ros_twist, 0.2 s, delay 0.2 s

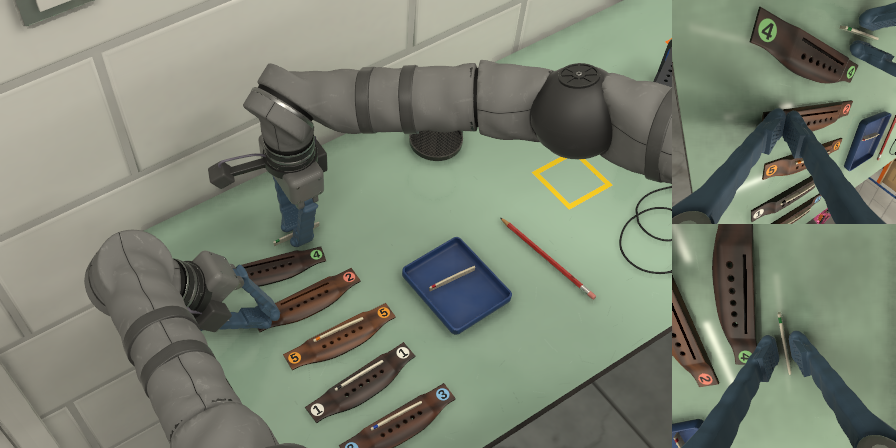R 696 -97 17, 0 0 -100, 92 -38 0, 13. L 641 34 18, -21 -54 -81, -30 -76 58, 0. Camera 183 425 1007, 39 -46 -80, -78 -62 -2

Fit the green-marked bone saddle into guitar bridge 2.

right_twist: {linear: {x: 0.000, y: -0.001, z: 0.000}, angular: {x: 0.00, y: 0.00, z: 0.00}}
right_gripper: {position: 0.013}
left_twist: {linear: {x: -0.003, y: 0.000, z: 0.002}, angular: {x: 0.00, y: 0.00, z: 0.00}}
left_gripper: {position: 0.001}
